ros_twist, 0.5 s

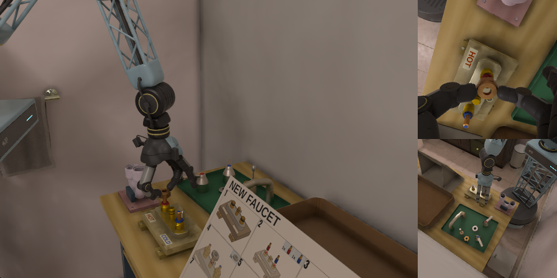R 582 -67 913, 3 1 -100, 73 69 3, 28, tips 0 -27 158, 30 95 176, 0 24 160, -30 95 177. Camera 597 -1047 1453, 11 93 -36, 99 -12 -1

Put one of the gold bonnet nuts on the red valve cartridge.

twist: {linear: {x: -0.001, y: 0.001, z: -0.020}, angular: {x: 0.01, y: -0.02, z: 0.00}}
gripper: {position: 0.013}
thumb: {thumb_x: 0.000, thumb_y: 0.000, thumb_z: 0.000}
index: {index_x: 0.000, index_y: 0.000, index_z: 0.000}
middle: {middle_x: 0.000, middle_y: 0.000, middle_z: 0.000}
ring: {ring_x: 0.000, ring_y: 0.000, ring_z: 0.000}
